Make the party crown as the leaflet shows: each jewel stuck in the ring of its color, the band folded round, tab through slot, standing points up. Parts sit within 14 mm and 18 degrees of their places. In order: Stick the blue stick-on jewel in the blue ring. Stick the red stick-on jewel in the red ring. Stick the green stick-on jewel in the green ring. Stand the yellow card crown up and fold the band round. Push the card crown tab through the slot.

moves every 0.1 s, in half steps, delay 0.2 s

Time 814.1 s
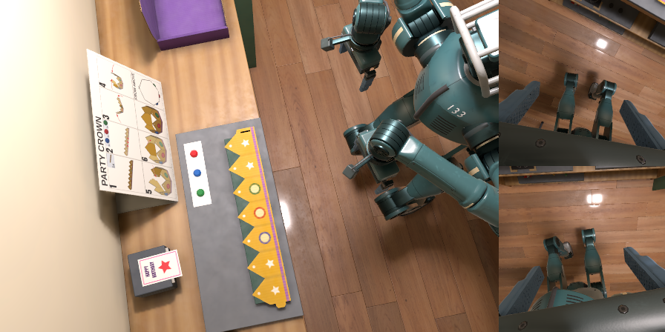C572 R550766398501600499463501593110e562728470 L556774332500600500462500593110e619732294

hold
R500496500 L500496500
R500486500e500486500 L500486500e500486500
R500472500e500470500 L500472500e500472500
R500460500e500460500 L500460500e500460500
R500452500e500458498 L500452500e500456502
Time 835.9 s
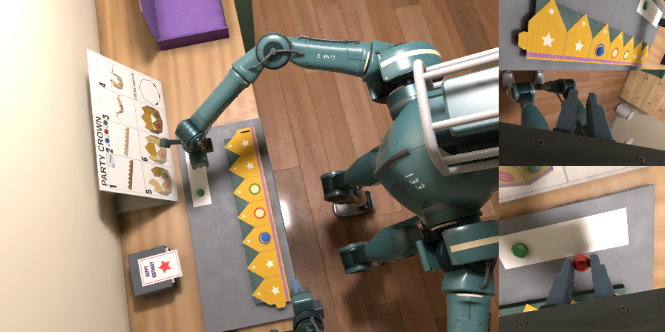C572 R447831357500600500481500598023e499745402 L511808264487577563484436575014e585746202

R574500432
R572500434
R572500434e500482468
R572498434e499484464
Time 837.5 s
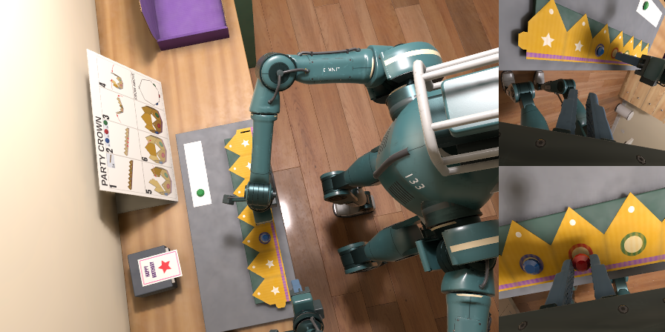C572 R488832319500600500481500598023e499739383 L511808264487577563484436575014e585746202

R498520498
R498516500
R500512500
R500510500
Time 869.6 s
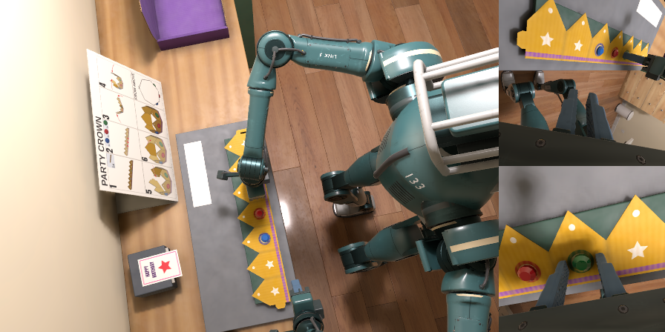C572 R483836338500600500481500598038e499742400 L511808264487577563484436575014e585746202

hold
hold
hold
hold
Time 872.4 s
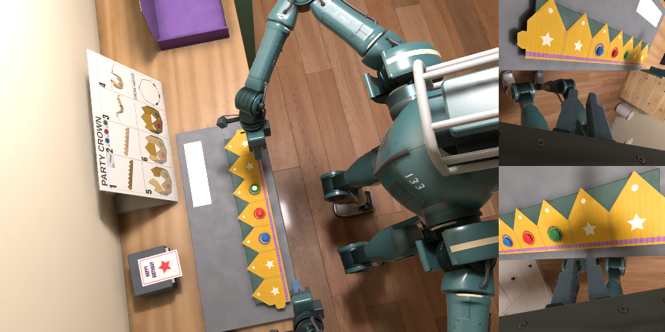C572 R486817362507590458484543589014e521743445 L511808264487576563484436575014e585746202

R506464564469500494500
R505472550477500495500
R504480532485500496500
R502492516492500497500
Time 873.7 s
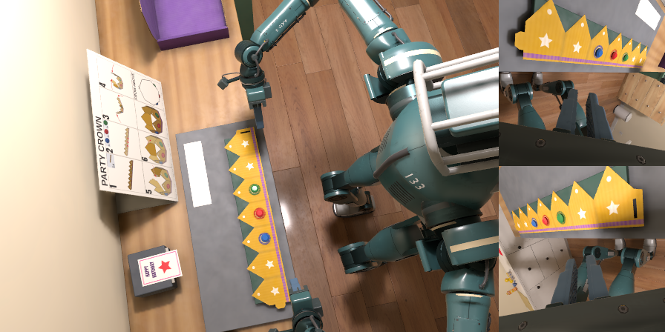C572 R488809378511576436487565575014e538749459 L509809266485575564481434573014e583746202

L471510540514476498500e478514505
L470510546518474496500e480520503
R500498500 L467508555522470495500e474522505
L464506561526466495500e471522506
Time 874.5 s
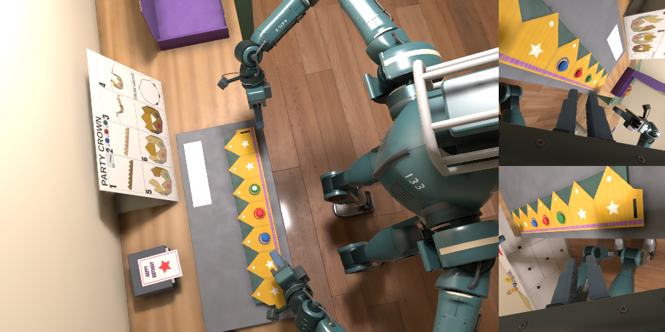C572 R488809378511576436487565575014e539749459 L496812288460556572452420536014e573754205

L471484572556456485500
L477476570564456482500e476558519
L480472559570456479500e479564523
L484466550576456478500e483568526
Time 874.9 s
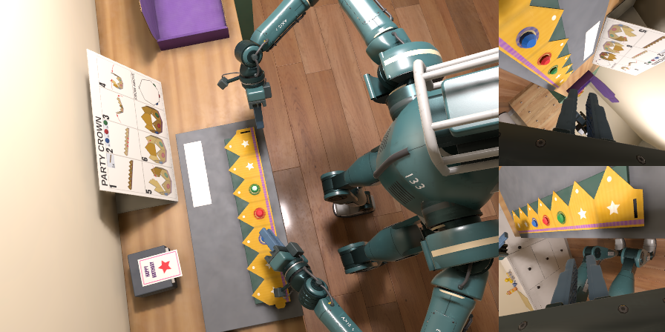C572 R488809378511576436487565575014e538749459 L490809304442532575439422486014e566765209

L489464538583454475500e488572530
L493464521587456474500e496574531
L497468506590458476500e502578534
L501472490590458478500e507576535
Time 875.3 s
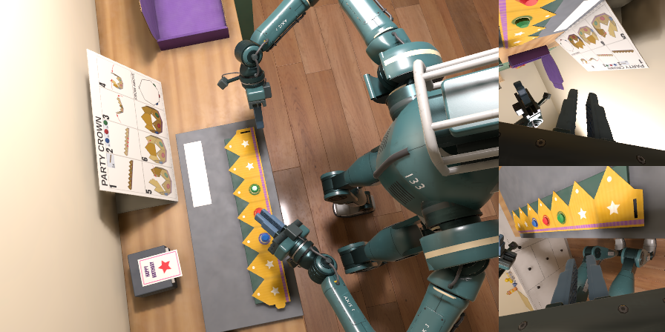C572 R488808378511576436487565575014e538749459 L487802312422503562442459430014e564779215

L505478475592456478500e511574539
L511486462592456480500e517572540
L518496451590456482500e524568541
L525508442589456484500e530566541
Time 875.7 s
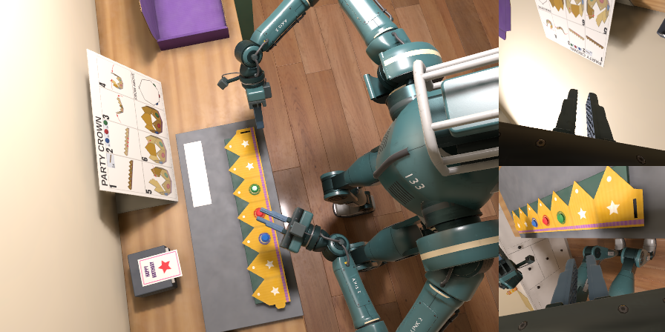C572 R488808378511576436487565575014e538749459 L488797308406485530467522408014e566794222

L532516437583456489500e531560540
L538524437578456492500e533554540
L544528438572456493500e533548540
L549532441566456495500e533544540
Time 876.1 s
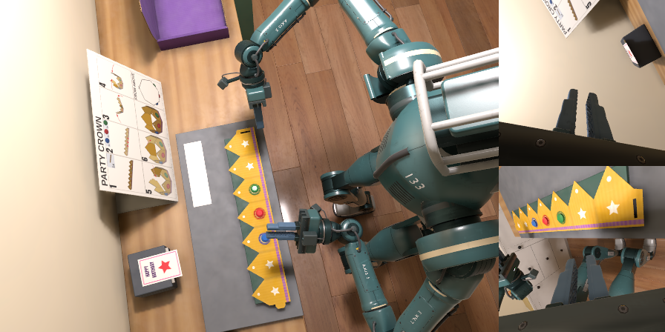C572 R488808378511576436487565575014e538749459 L494800296401488490497575434014e573807230

L552534447558456496500e533538538
L552534453552460497500e533532534
L551532461544464498500e530528528
L546528468534468500500e525524525
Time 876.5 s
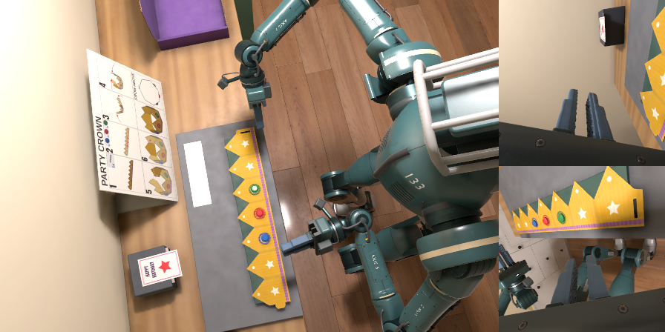C572 R488808378511576436487565575014e538749459 L505807285409502458514596474014e580815238

L541524474528472500500e521518523
R500500500 L532520480522478501500e516512516
L524514487516484500500
L513508492508490499500
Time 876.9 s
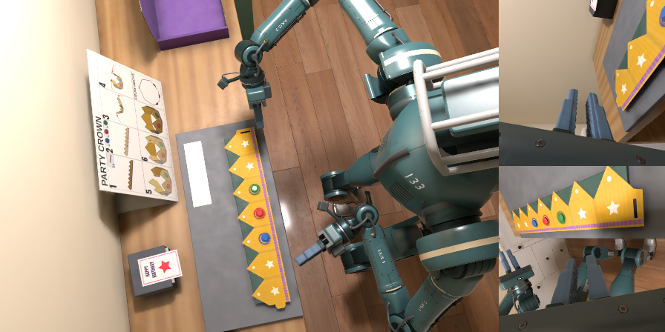C572 R488808378511576436487565575014e538749459 L514812279419513443516599499014e585819242

hold
hold
L500500500
hold
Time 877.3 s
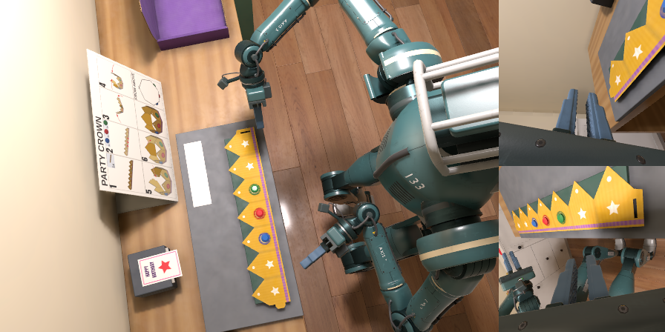C572 R488809378511576436487565575014e538749459 L516813278422515440517599503014e586819243

hold
R500500498
R497502492500504500500
R496506484498510498500
R495508476496514497500
R492510467493518493500
R488510457491524491500
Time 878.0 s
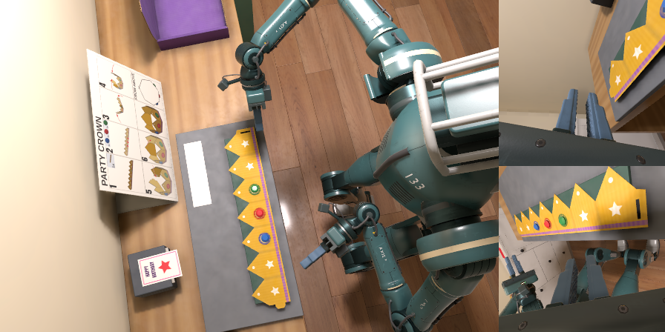C572 R487810375509575435492566575014e538749458 L516813278422515440517599503014e586819243

R490512451487530490500
R491512445484534488500e485516494
R490512437482538484500e485522490 Le498502500
R491508431477542481500e482526486
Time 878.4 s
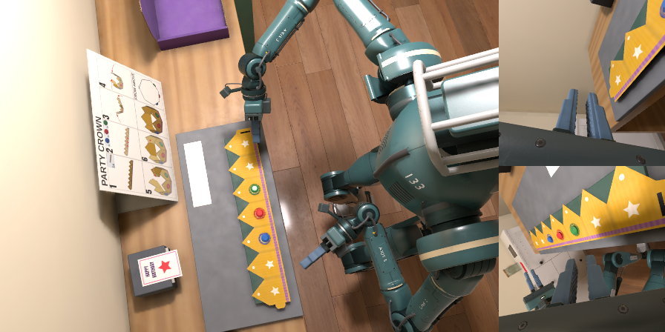C572 R485812365500569428512572569014e534751456 L516813278422515440517599503014e586820243

R493504428471544478500e482526486
R495502428466546472500e482532484
R497498428461548467500e482536482
R499492430457550461500e486542484
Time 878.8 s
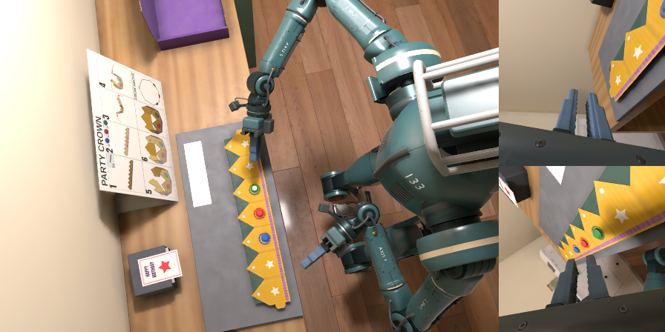C572 R483814350486555418544578545014e530757453 L516813278422515440517599503014e586819243

R503486433452552458500e487548481
R502482441448552454500e492550483
R504476451441552449500e496554482
R503476463436552446500e500558482
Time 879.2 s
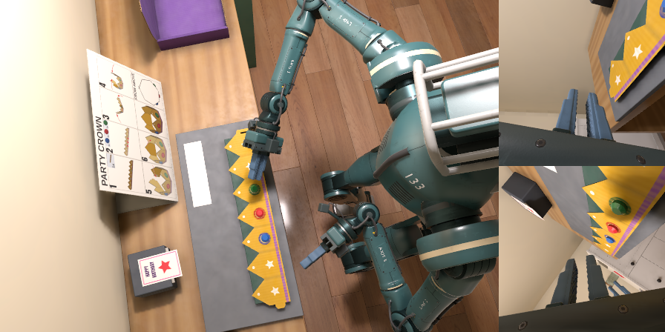C572 R483811336468533411575567498014e527766449 L516813278422515440517599503014e586819243

R503474475432552444500e506562481
R501474490430552445500e510562481
R501478506426550443500e516562482
R501482520424548445500e520560483
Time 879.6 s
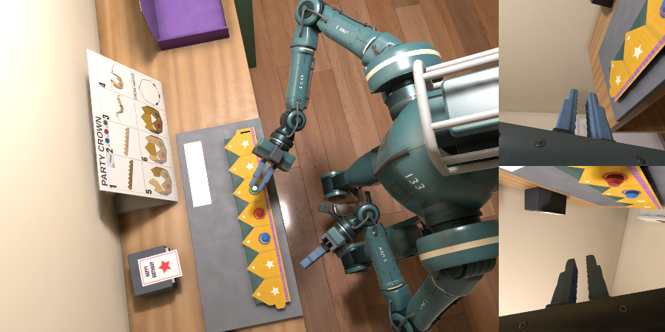C572 R484807330443509418582519446014e528778446 L516813278422515440517599503014e586819243

R500488534425550447500e524560483
R502494546425550451500e528558484
R505500556428548455500e532554486
R510506563428548459500e534550485
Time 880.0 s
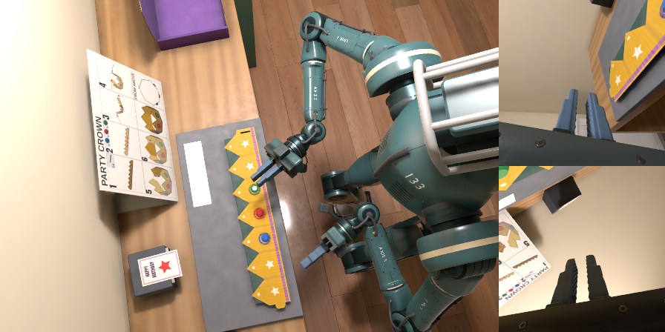C572 R484804337419498442553456428014e533790442 L516813278422515440517599503014e586819243

R515512567431548463500e537546487
R519518568437546468500e537542487
R523520568442544473500e537538489
R525520565449542478500e535534489
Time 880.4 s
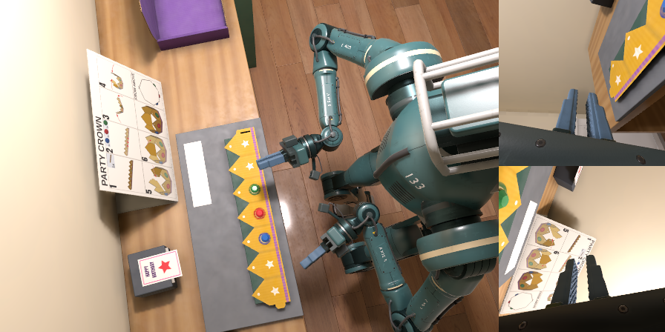C572 R487807350404501473513414450014e540800440 L516813278422515440517599503014e586819243

R526520559455540482500e531530490
R525520553462536485500e529524490
R524518545468530490500e525518491
R521514536477524493500
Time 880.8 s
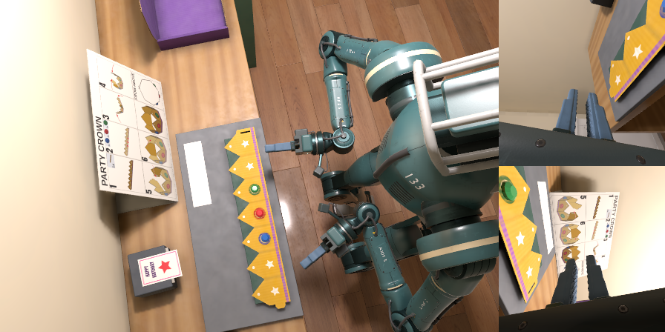C572 R493811363401511500489402481014e547806438 L516813278422515440517599503014e586819243

R518510526483518494500
R510506517489512495500
R505504507
hold
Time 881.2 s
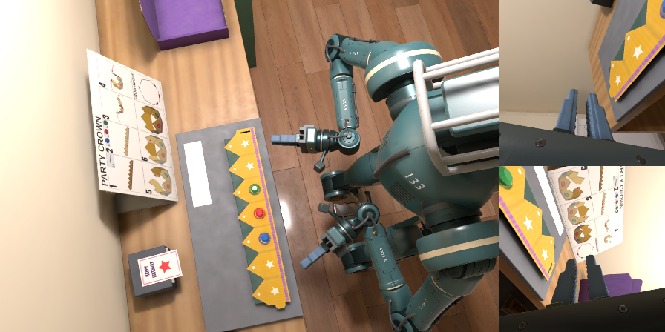C572 R497813369402516511484401496014e551808438 L516813278422515440517599503014e586819243

R500500500500502500500
hold
R500500500
R499512480500496500500 L496512503500502500500e514502500
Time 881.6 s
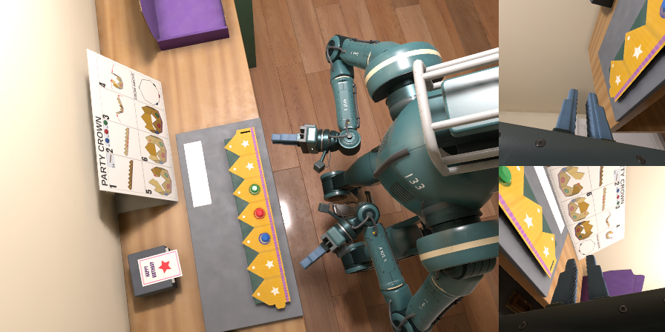C572 R497814369402516513483401497014e551808437 L516813278422515440517599503014e586819243

R499534444498488500500 L489534506502508502500e536506501
R499552417496482501500 L483552506502514502500e550506499
R498556409496480499500 L483558506502516502500e541502493
R498552420498482498500 L483554506502514502500
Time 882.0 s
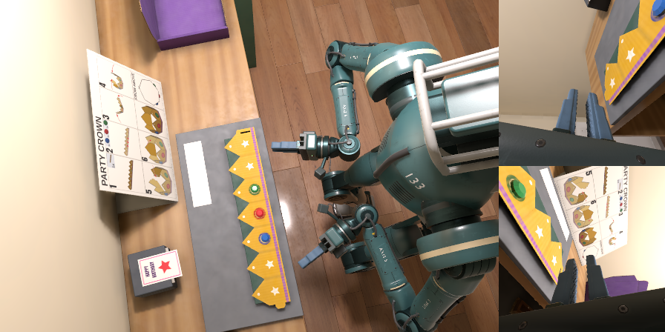C572 R497820359401516506484401497014e551812431 L514819279419516444516599503014e592820243

R496550436498486498500 L484548504502512502500
R495544458498490500500 L484542502502508500500
R493536479500494500500 L488538502
R491528491 L490530501500502500500
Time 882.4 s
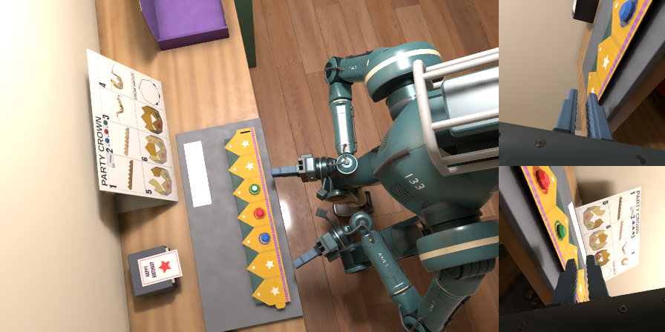C572 R496830345401516496484401497014e550817423 L510830280414516451516599504014e595820241

R494520497 L494520499
R496512501 L496510499
L498504500
hold
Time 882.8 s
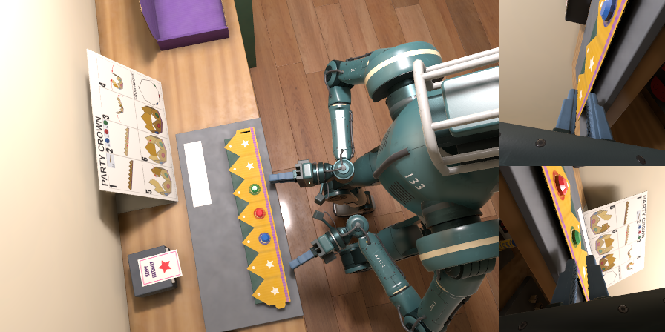C572 R494835344402517495484401497014e550818422 L509835280414516452516599503014e595820242

R500500500 L500500500
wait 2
R500504500 L500504500
R500506500 L500506500
R500506498 L500506500
R500506498 L500506500
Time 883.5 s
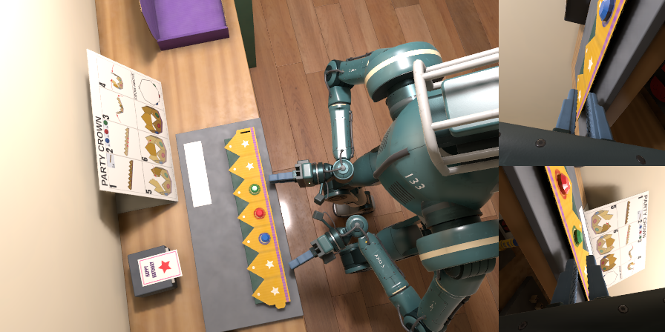C572 R494835344402517495483401497014e550818422 L509835280414516452516599503014e595820242

R500506500 L500506500
R500506500 L500506500
R500506500 L500506500
R500506500 L500506500
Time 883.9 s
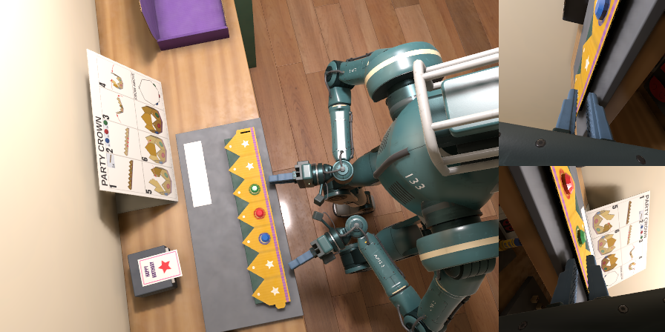C572 R494837344402517495483401497014e551818422 L508836280414516452516599503014e595820242

R500506500 L500506500
R500500500 L500500500
hold
hold
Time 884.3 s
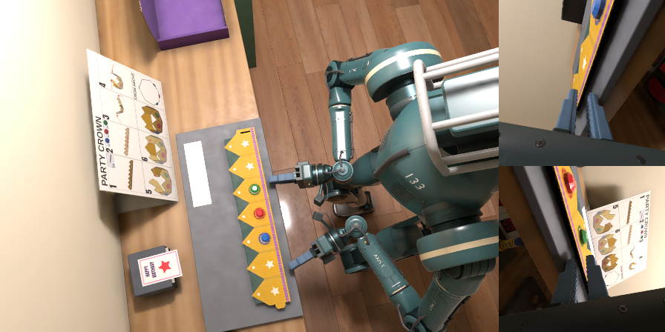C572 R494837344401516495484401497014e551818422 L509837280414515452516599503014e595820242

hold
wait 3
L502502500500500498500
L502504500
L500506500
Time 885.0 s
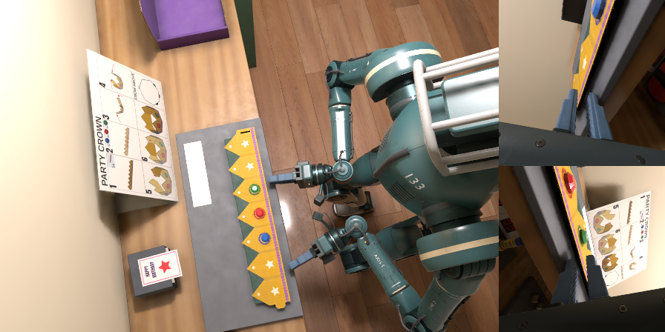C572 R494837344402517495483401497014e551818422 L509837280414516452516599503014e595820242

L500500500
hold
hold
hold
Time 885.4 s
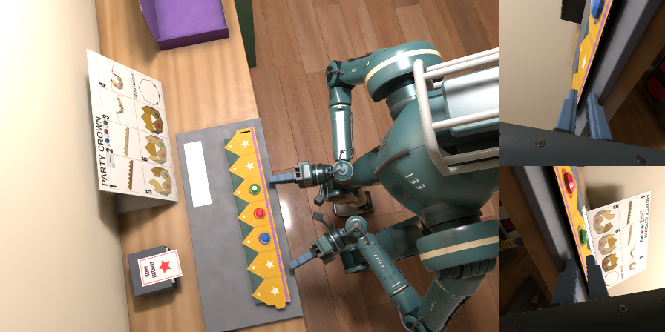C572 R494837344402517495483401497014e551818422 L509837280414516452517599503014e595820242

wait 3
R498500500 L498500500
R494498501 L494498499
R490498499 L490498499502502500500
R488498498 L488498498
R490500497 L488500498500500500500
R490500497 L488500498
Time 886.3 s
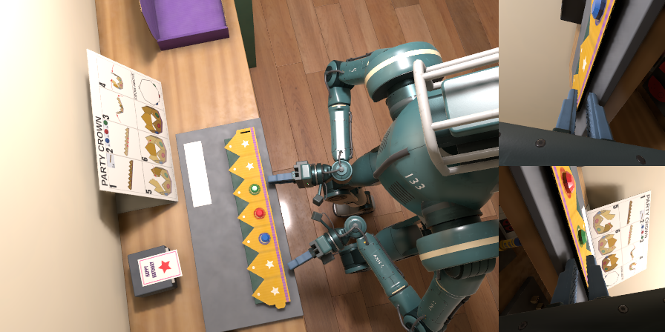C572 R493837344402517495483401497014e550818422 L507837279414517453517598504014e594820242

R492500499 L492500499
hold
hold
L498500500
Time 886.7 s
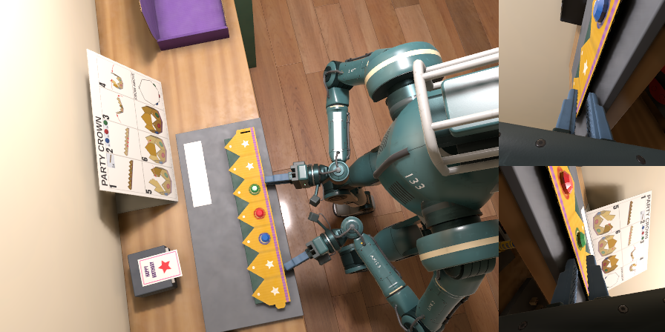C572 R491837344402517495483401497014e549818421 L505837279414517452517598504014e593820242

R500502500 L494502499
R498504498 L490504497
R492504497 L486504498
R486502498 L484502498
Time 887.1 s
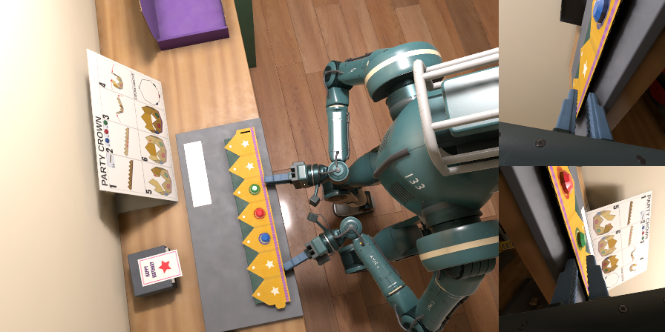C572 R491837344402517495483401497014e549818421 L504837279414517452517599504014e593820243

R486502498 L488502498
R492500499500500502500 L494502499500500502500
R498498500499500510500 L498498500497500510500
R500494500496500519500 L500494500496500519500
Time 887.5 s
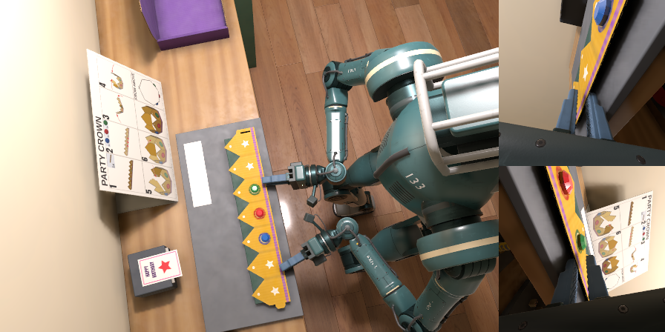C572 R489837343401516494484401497014e549818421 L502837278414516452516599504014e592820243

R502492500495500523500 L500492500495500521500
R502492500495500521500 L500492500497500521500
R502496500498500512500 L500494500498500514500
hold
